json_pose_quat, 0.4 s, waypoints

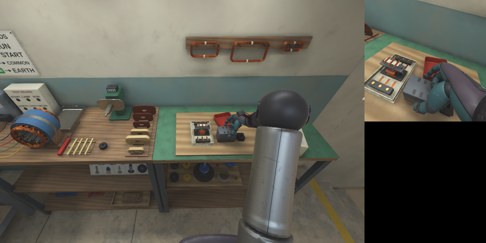R 650 -53 88, -5 43 -90, 100 10 0, 48, tips 15 3 125, 15 90 126, 6 43 74, -10 40 66, -21 39 59. Camera 25 158 730, 72 4 -69, 6 -100 0
{"arm": {"position": [0.650, -0.053, 0.088], "rotation": [0.167, -0.655, -0.722, -0.149], "gripper": 0.048, "thumb": [0.015, 0.003, 0.125], "index": [0.015, 0.090, 0.126], "middle": [0.006, 0.043, 0.074], "ring": [-0.010, 0.040, 0.066], "little": [-0.021, 0.039, 0.059]}}

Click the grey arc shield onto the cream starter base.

{"arm": {"position": [0.650, -0.053, 0.079], "rotation": [0.166, -0.655, -0.721, -0.150], "gripper": 0.047, "thumb": [0.015, 0.006, 0.125], "index": [0.015, 0.088, 0.125]}}
